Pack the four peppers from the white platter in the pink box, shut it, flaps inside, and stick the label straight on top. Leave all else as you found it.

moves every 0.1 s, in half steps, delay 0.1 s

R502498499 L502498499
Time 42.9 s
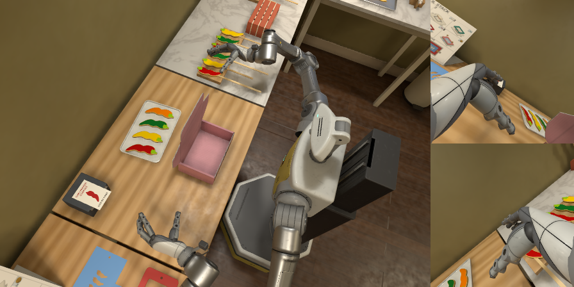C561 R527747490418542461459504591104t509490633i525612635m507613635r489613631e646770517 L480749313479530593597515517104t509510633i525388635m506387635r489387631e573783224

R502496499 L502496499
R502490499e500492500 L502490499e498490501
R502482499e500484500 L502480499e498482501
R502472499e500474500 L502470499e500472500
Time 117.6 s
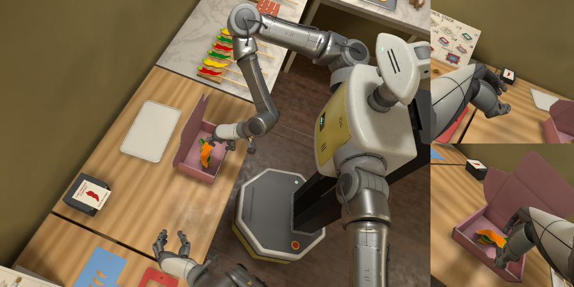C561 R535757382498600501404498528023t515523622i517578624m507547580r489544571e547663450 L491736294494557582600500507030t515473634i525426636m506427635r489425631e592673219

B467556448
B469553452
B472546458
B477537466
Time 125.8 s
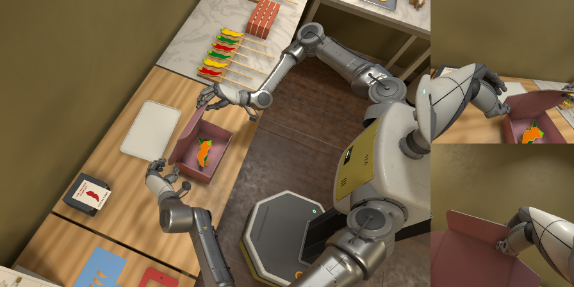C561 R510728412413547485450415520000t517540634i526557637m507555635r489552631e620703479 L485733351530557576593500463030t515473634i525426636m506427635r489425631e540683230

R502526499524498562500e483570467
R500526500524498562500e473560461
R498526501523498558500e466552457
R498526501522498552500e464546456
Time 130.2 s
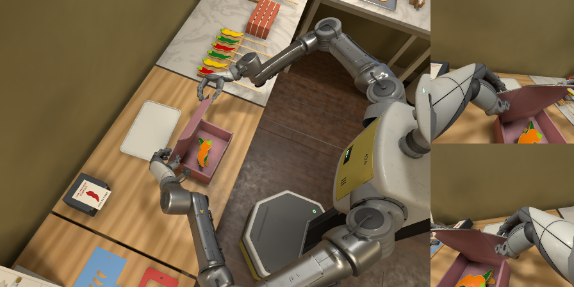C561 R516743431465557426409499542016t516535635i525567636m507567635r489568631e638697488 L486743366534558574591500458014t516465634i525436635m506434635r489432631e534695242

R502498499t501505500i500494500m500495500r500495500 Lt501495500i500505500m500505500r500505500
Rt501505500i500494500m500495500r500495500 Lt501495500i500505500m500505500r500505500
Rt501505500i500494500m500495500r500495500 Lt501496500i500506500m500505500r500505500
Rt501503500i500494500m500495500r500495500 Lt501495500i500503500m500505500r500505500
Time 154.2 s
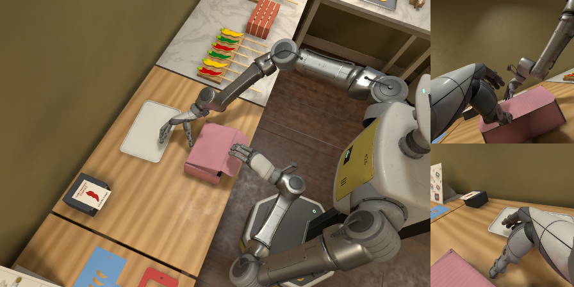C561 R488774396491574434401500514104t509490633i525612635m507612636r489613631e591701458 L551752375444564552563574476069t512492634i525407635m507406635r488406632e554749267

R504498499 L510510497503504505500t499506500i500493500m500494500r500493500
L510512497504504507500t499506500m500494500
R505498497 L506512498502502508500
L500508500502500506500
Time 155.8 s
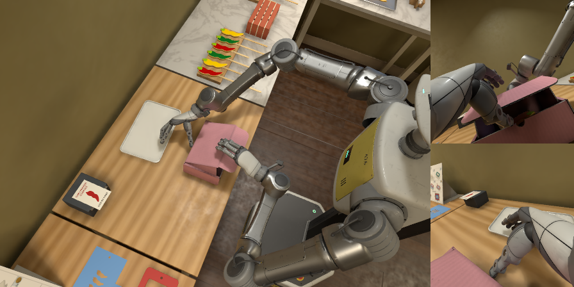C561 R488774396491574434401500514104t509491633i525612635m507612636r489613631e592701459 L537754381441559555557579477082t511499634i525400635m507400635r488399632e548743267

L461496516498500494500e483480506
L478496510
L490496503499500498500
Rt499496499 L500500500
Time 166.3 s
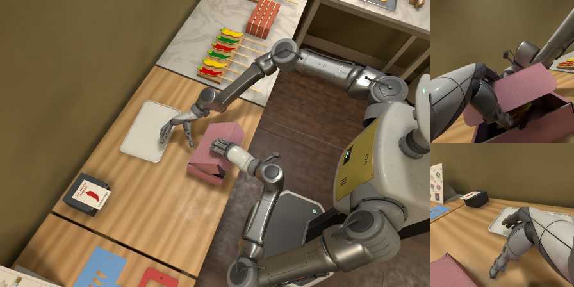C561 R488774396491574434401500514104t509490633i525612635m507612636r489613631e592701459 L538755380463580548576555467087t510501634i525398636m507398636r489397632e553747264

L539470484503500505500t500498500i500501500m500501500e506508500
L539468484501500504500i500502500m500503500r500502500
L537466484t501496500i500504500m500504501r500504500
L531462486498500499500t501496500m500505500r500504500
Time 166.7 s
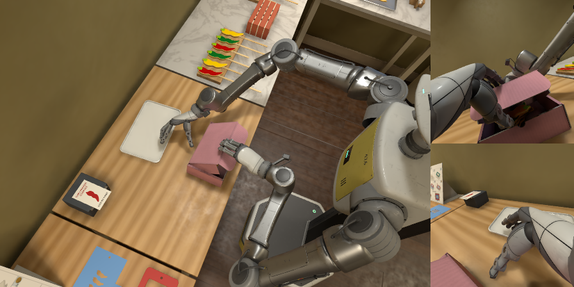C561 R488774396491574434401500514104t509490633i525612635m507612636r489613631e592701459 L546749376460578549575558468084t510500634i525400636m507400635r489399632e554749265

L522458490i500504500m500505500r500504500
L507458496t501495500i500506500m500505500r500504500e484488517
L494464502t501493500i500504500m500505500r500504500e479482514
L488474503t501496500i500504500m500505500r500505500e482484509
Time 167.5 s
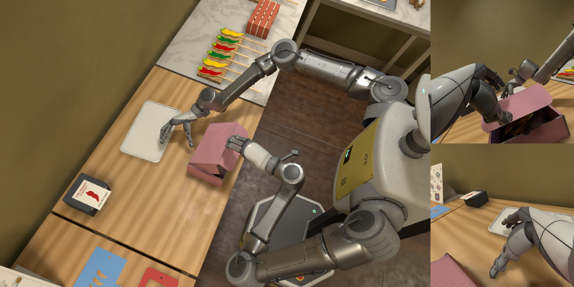C561 R488774396491574434401500514104t509490633i525612635m507612636r489613631e592701459 L547738375461579548575557467065t512490634i525408635m507410635r489409632e551746269

Lt500498500i500503500m500501500
L500500500i500501500m500501500r500501500
R504498499500502500500 L495506503t501497500i500503500m500503500r500503500
R508498498 L487514505500502500500t500496500m500501500r500506500
R512498499500504500500 L485516506t500499500i500501500r500501500
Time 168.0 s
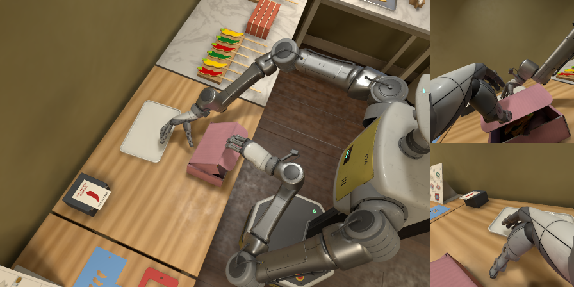C561 R489774396490574434401500515104t509490633i525612635m507612636r489613631e592701459 L546739376461579548575557467059t512487634i525412635m507412635r489411632e551746268

R512498499500504500500 L485512504t500498500i500503500m500503500r500502500
R513498501500504500500 L489510505t501496500i500505500m500505500r500504500
R513498501500504500500 L493512504m500505500
R512498499 L495514503t501496500i500504500m500504500
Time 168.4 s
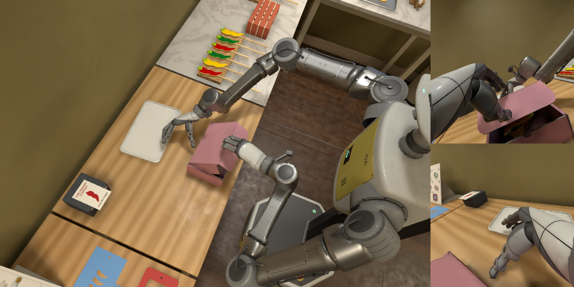C561 R491774396489574434402500517104t509490633i525612635m507612636r489613631e594702461 L543742377462579549575557466051t513483634i525416635m506415635r489416632e551746267

R512498497500502500500 L494516502t500497500m500501500e498496492
R508498500500502500500 L492516502t500492499i500504499m500502499e498496492
L490518503t501488498i500507499m500504499e498498492
L489518505t500501500i500499500m500501500e500500494
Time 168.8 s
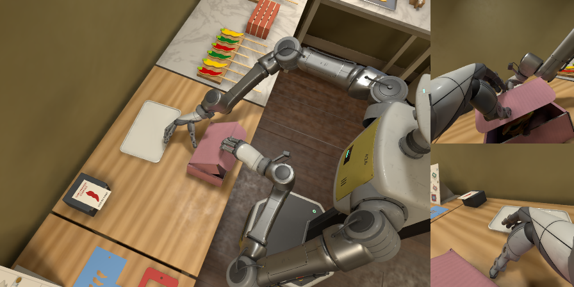C561 R492774396488574434402500519104t509490633i525612635m507612636r489613631e595702462 L542746378462579549575557466042t514478634i525420635m506418635r489418632e551746265

L487518505t499504501i500497501e500498494
L487518505t499507501e498498494
L487516505e499498496
L487514507t500502500e498498499
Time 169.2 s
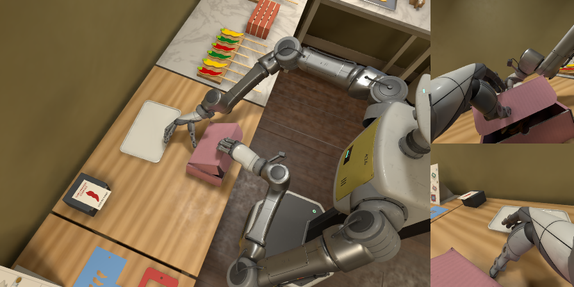C561 R492774396488574434402500519104t509491633i525612635m507612636r489613631e595702462 L539750379462579549575557466046t513481634i525419636m506419635r489418632e551746264

Rt500499500 L485512506e498496499
L491510504e498498499
Lt500499500
Rt500498499 Lt500498500
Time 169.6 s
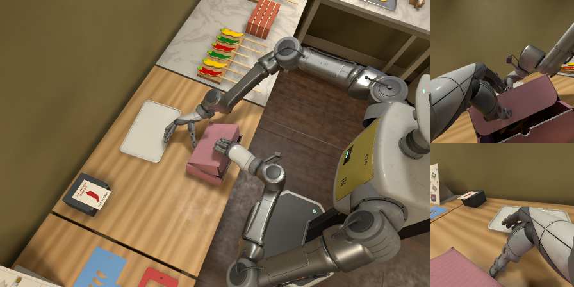C561 R492774396488574434402500519104t509491633i525612635m507612636r489613631e595702462 L536752380462579548575557466047t513482634i525418636m506419635r489418632e551745264

Rt500497499
Lt500497500
L500500500
L498504501t501496500
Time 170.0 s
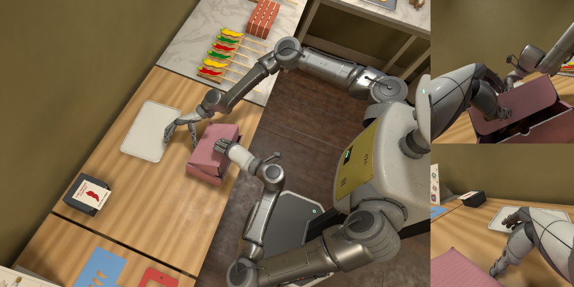C561 R492774396488574434402500519104t509491633i525612635m507612636r489613631e595702462 L536752380462579548575557466047t513482634i525418636m506419635r489418632e551745264

Rt500497499 L498510501
L500516500
Rt499496499 L500518500t500497500
L500518500499500498500
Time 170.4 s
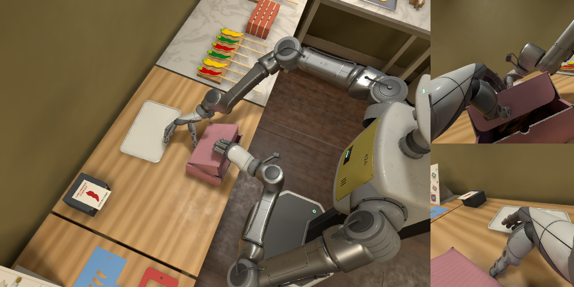C561 R492774396488574434402500519104t509491633i525612635m507612636r489613631e595702462 L536754380462579548575557466045t514480634i525418636m506419635r489418632e552746263

L502516499
L504516499499500496500
L504518499499500496500e499498498
Rt499495499 L504518499499500496500
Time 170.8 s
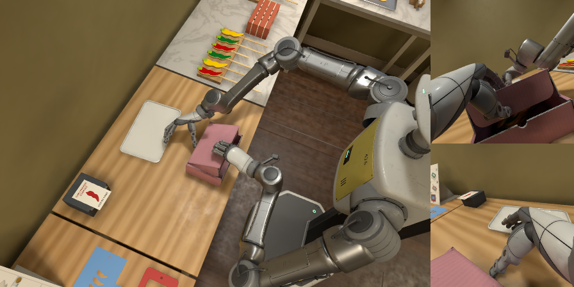C561 R492774396488574434402500519104t509491633i525612635m507612636r489613631e595702462 L536758380464580548576555466045t514480634i525418636m506418635r489417632e553747263

L504514499499500496500r500501500
hold
Rt499494498 Lr499502499
Lm500502501
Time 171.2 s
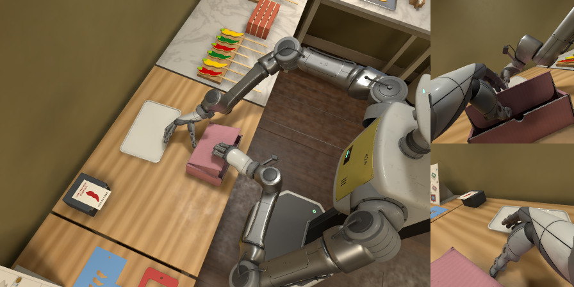C561 R492774396487574434402500519104t509491633i525612635m507612636r489613631e595702462 L537760380465581547577553466047t513481634i525418636m507417635r489417632e554747263

Lt501495500
Rt499494498 L502500499499500496500t501496499r500502500
L502500493495500487500t501495499m500503499
L507500488492500486500t501497499i500498500m500501499r501500500
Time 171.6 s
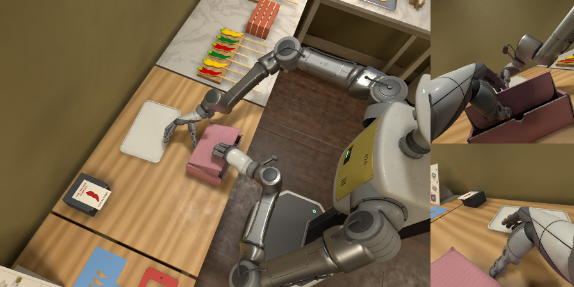C561 R492774396488574434402500519104t509490633i525612635m507612636r489613631e595702462 L537760380467582547578552465047t513481634i525418636m507417636r488417631e553747262

L513500486r500499500
L518502489499500498500t500498500i500497500m499500499r500499500
L522508490t500500499i500497500m499500499r500498500
Rt500499500 L522516490t500500499r500499500
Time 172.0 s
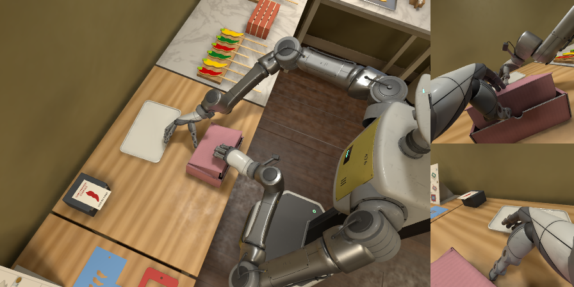C561 R492774396488574434402500519104t508486632i525612635m507612636r489613631e595702462 L539761377471585545581547464050t513482634i525416636m507414636r489414631e554747261

Rt500502501 L517522494t499504500i500497500m500499500r500497500e511508493
Rt501504502 L513528495e509506494
L512532497t499504501e511508493
L510532497500500500500e513510495
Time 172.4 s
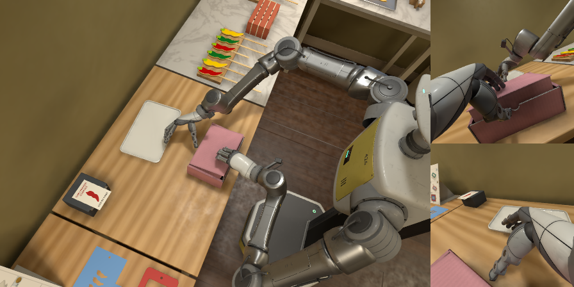C561 R492774396488574434402500519104t509489633i525612635m507612636r489613631e595702462 L542766376471585545581547464056t513485634i525413636m506411636r489411631e557749259

L506528498m500502499e511506495
R500490500 L504524499r500501500e507504496
R492474502 L504516499m500503499
R494454508502496506500 L502504499
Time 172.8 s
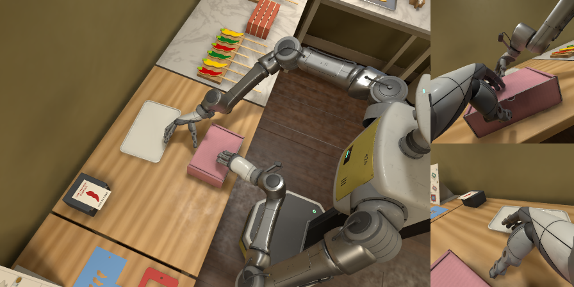C561 R492772396488574434402500519104t509490633i525612635m507612636r489613631e594700462 L543770376470584545580548464058t513486634i525413636m507410635r489410631e559751259

R506438515503486518500 L500480500r499504500
R528430520504478532500 L496450499501502498500t500497500i500503500m500503501r499503500
R557430520506472540500 L486424495504504499500t501494500i500506500m500503501r500504500e465466493
R578434521507470544500 L465422486506508498500t501491500i500509500m500506501r500506500e456444472
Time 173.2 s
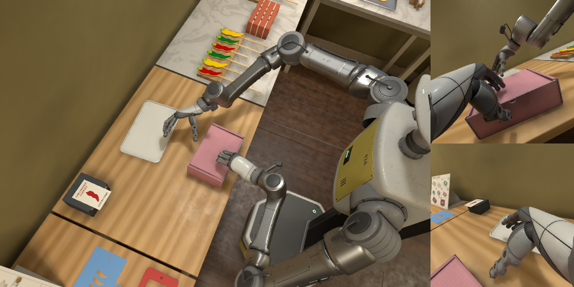C561 R494760399483574435401485509104t509490633i525612635m507612636r489613631e604702470 L542765375471584546580547464055t513485634i525414636m507413635r488412631e556748258

R586438519507470544500 L430440471508510498500t501495500i500505500m500509500r500510500e458426441
R583446518507474542500 L398464458506510500500t501496500i500506500m500506500r500505500e467418422
R572458514507478535500 L381482448t501496500m500505500r500505500e477418419
R554472511505484526500 L376492443501504504500t500500499i500502500m500501500e489426426
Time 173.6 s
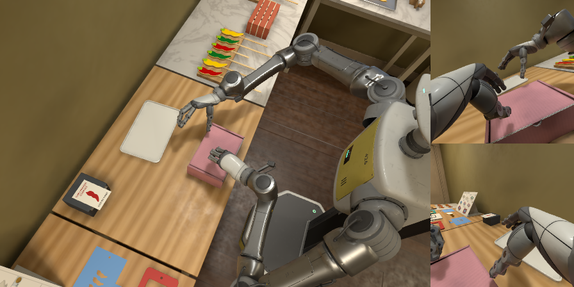C561 R510748403474572435410457489104t509490633i525612635m507612636r489613631e624712478 L527754370475582551578548460040t514478634i525422636m507421636r488421631e549732245

R530486505 L377498439501502504500t500495499i500503499m500503499e498438436
R513496501499496504500 L378502437500502506500t500499500i500500499m500501500e503450448
L380504434500500508500t500497500i500502500m500502500e506464461
R501500498500500500500 L382506434499498511500t500494499i500503500m500502500e509480473
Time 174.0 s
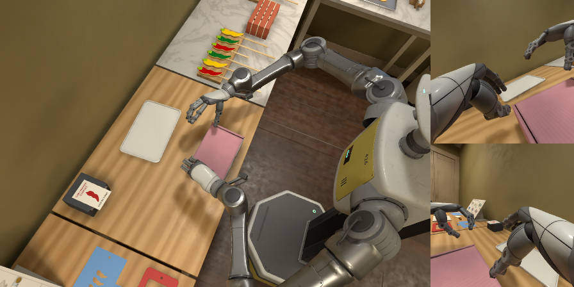C561 R515746405471571435415450483104t509490633i525612635m507612636r489613631e628714479 L501754357473582551576550459034t514475634i525425635m507424635r488423631e549721233

L384508435499498513500t500500501i500499500m500500499e512498482
L384508437502496514500t500502501i500498500m500499500e513516495
L384508437502494516500e516534506
L384508437502494516500t500501500e518552520
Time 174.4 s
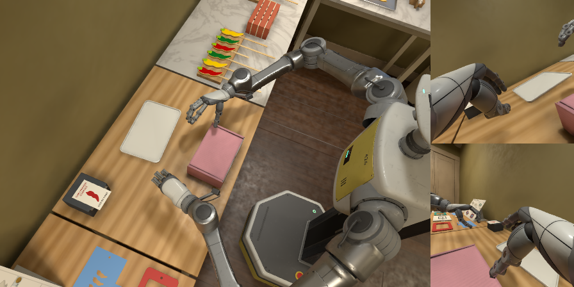C561 R515746405471571435415450483104t509490633i525612635m507612636r489613631e628714479 L477756344466579551572557460034t514474634i525424635m507424635r488423631e552722231

L384510437503490518500e519566534
L385512439503486518500
L384518443502482516500
L391524456500480515500
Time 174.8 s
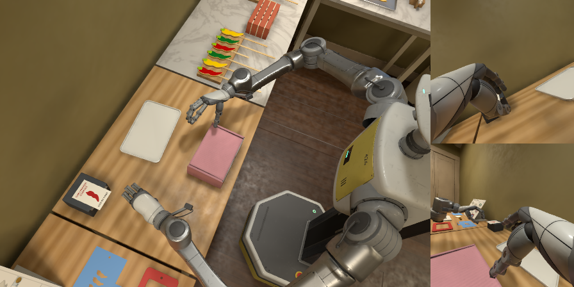C561 R515746405471571435415450483104t509490633i525612635m507612636r489613631e628714479 L452758331454574549567565465034t514475634i525424635m507424635r488423631e555735240

L407528483499480513500
R502498501 L433524505498482509500
L468512510
hold
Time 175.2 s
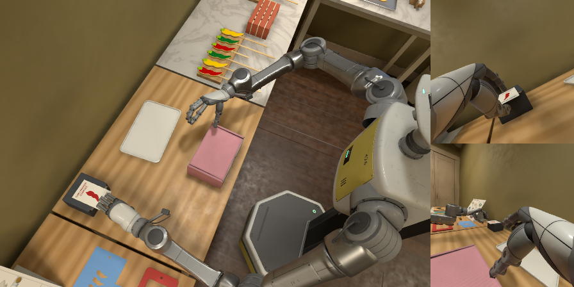C561 R515746405471571435415450483104t509490633i525612635m507612636r489613631e628714479 L434764327444571543567569473034t514475634i525424635m507424635r488423631e554745257

L502494501
hold
hold
hold
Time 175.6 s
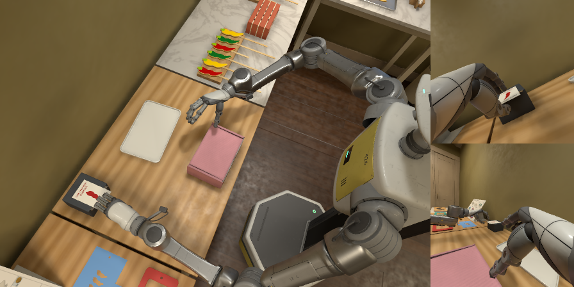C561 R515746405471571435415450483104t509490633i525612635m507612636r489613631e628714479 L433764327443571542567569473034t514475634i525424635m507424635r488423631e554745257

hold
L504494501
hold
hold
